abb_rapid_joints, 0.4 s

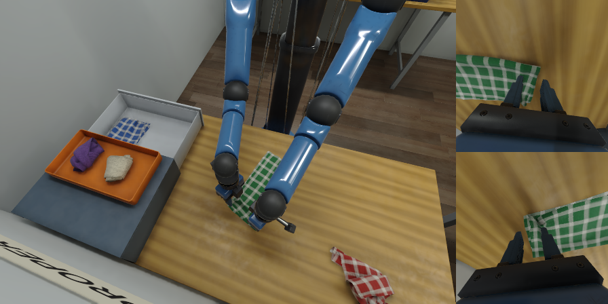R joints -14 33 66 5 -95 -53, 625 -61 76, 5 11 -99, -93 38 -1, 38. L joints -13 52 31 7 -84 -100, 673 50 76, -5 -11 -99, 93 -38 0, 37. Torso joints 703. Base. Camera 909 60 885, -49 -22 -84, -35 94 -4
T_ROB_R: MoveAbsJ [-13.8,33.3,65.9,5.3,-94.9,-53.4], vmax, fine, tool0;
T_ROB_R: g_MoveTo 37.6;
T_ROB_L: MoveAbsJ [-13.1,51.9,31.3,7.1,-84.3,-99.9], vmax, fine, tool0;
T_ROB_L: g_MoveTo 36.7;
Set_torso [703.4];
Set_base [0.0,0.0,0.0];

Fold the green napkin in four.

T_ROB_R: MoveAbsJ [-13.8,33.4,66.8,5.3,-96.0,-53.3], vmax, fine, tool0;
T_ROB_L: MoveAbsJ [-13.1,51.3,33.5,7.0,-86.0,-99.7], vmax, fine, tool0;
Set_torso [659.0];
Set_base [0.0,0.1,0.0];
